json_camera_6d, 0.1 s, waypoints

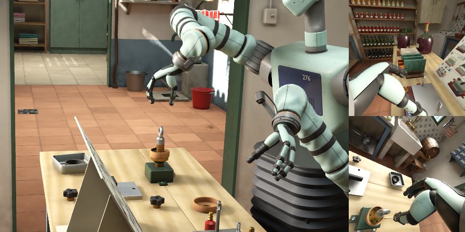R -35 -44 1669, -5 97 22, -94 -12 31, 45, tips 11 12 105, 18 67 106, 4 72 106. L 192 109 1260, -67 72 -15, -44 -22 87, 81, tips 13 10 103, 18 -89 104, 3 -90 105. Base. Camera 571, 5 -97 -23
{"right": {"position": [-0.035, -0.044, 1.669], "rotation": [-0.331, 0.195, -0.923, -0.942, -0.119, 0.313], "gripper": 0.045, "thumb": [0.011, 0.012, 0.105], "index": [0.018, 0.067, 0.106], "middle": [0.004, 0.072, 0.106]}, "left": {"position": [0.192, 0.109, 1.260], "rotation": [-0.598, -0.652, -0.466, -0.435, -0.225, 0.872], "gripper": 0.081, "thumb": [0.013, 0.010, 0.103], "index": [0.018, -0.089, 0.104], "middle": [0.003, -0.090, 0.105]}, "base": [0.000, 0.000, 0.000]}

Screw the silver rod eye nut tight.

{"right": {"position": [-0.035, -0.053, 1.667], "rotation": [-0.331, 0.197, -0.923, -0.942, -0.119, 0.313], "gripper": 0.061, "thumb": [0.012, 0.003, 0.104], "index": [0.018, 0.076, 0.105], "middle": [0.004, 0.078, 0.105]}, "left": {"position": [0.192, 0.109, 1.259], "rotation": [-0.597, -0.653, -0.466, -0.434, -0.225, 0.872], "gripper": 0.081, "thumb": [0.013, 0.010, 0.103], "index": [0.018, -0.089, 0.104], "middle": [0.003, -0.089, 0.105]}, "base": [0.000, 0.000, 0.000]}
